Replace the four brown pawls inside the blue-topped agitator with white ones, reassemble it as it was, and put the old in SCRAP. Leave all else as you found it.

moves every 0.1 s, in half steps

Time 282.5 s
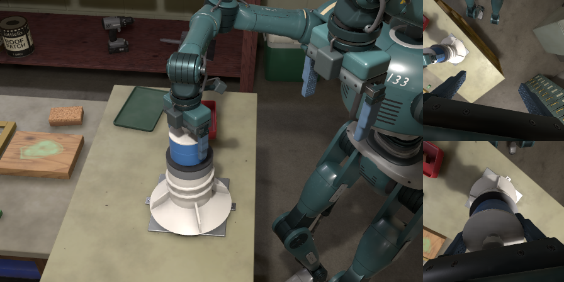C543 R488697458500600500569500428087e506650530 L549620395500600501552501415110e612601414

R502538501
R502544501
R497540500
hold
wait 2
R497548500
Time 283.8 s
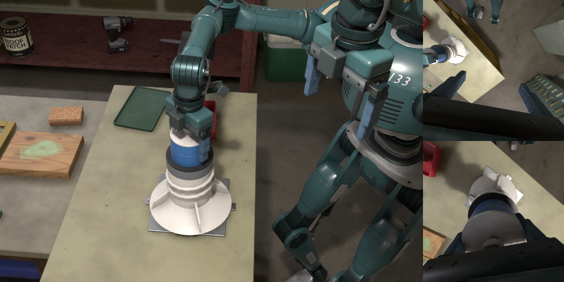C543 R489699458498600499569501428087e506651531 L550620395500600501552501415110e612601414

R497534500
R497524500
R497514500
R497506500e501494498
R497500500
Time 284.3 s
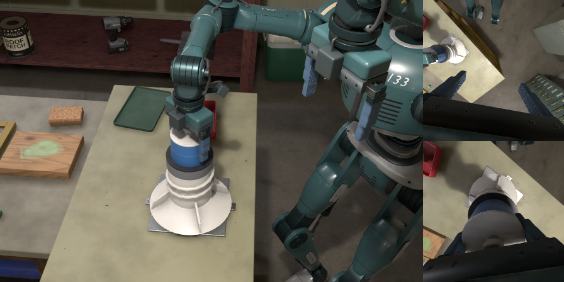C543 R489699458498600499569501428087e506651531 L549620395500600501552501415110e612601414

R497498500
hold
hold
R500500500500500500500
hold
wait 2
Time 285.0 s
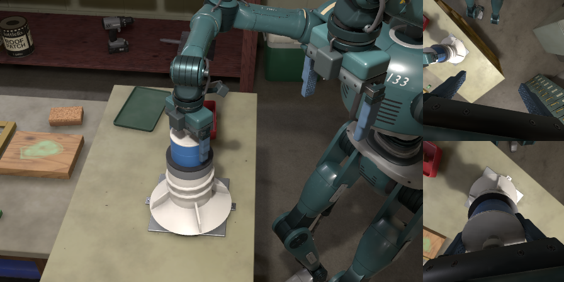C543 R489699458498600499569501428087e506650531 L549620395500600501552501415110e612601414

R498500499500500500523
hold
hold
hold
R502502501
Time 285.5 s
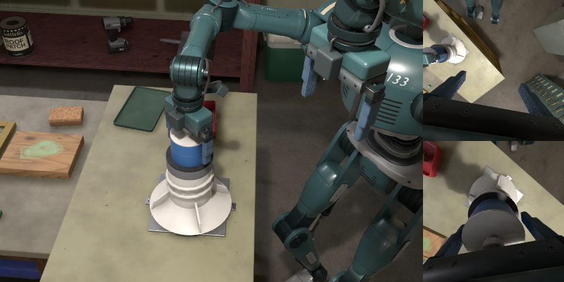C543 R489699458498600499569501428110e506650531 L549620395500600501552501415110e612601414

hold
R499494502501500498500
R499478502501500496500
R498456499
R498430499
R502408501
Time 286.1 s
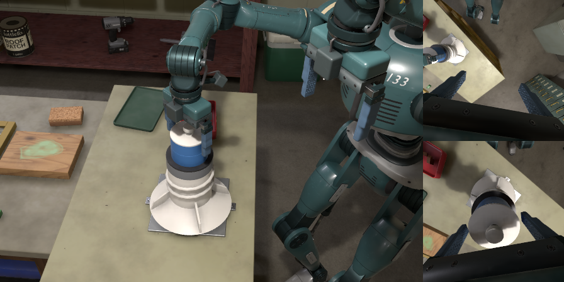C543 R488691458500600500569500428110e507647529 L549620395500600501552501415110e612601414

R506396505
R519400517
R545426540
R563452559e511460567
R568470563e515462572
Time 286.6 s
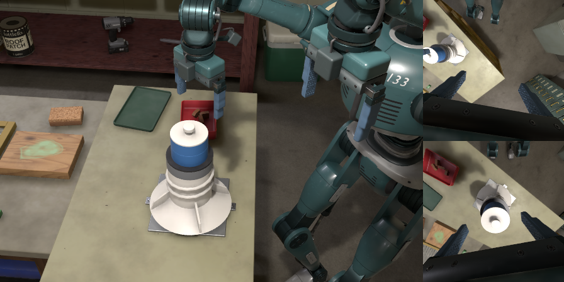C543 R497669465500600499569500428110e510636536 L549620395500600501552501415110e612601414

R563480556e512476563
R548490539
R529494525
hold
R503500502
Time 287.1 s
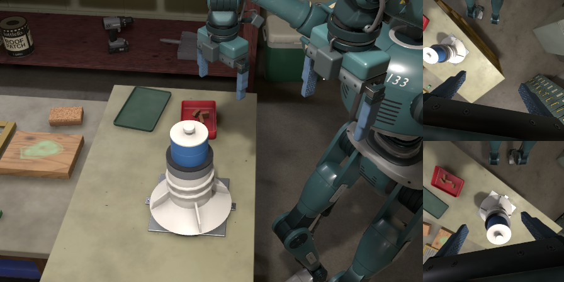C543 R507666475500600499569500428110e512633546 L549620395500600501552501415110e611602414

hold
hold
hold
hold
hold
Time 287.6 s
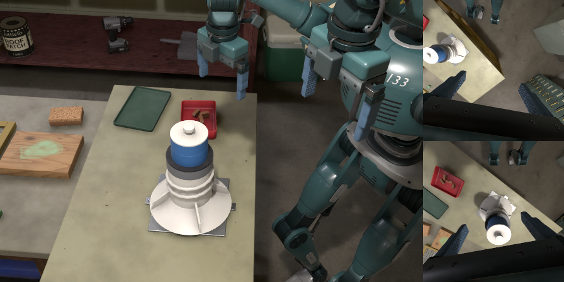C543 R507666475500600500569500428110e512633546 L549620395500600501552501415110e611602414

hold
hold
hold
hold
hold
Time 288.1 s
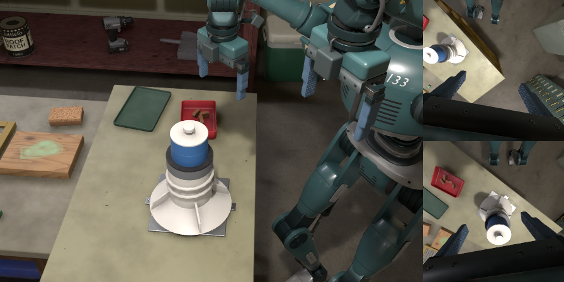C543 R507666475500600500569500428110e512633546 L549620395500600501552501415110e611602414

done
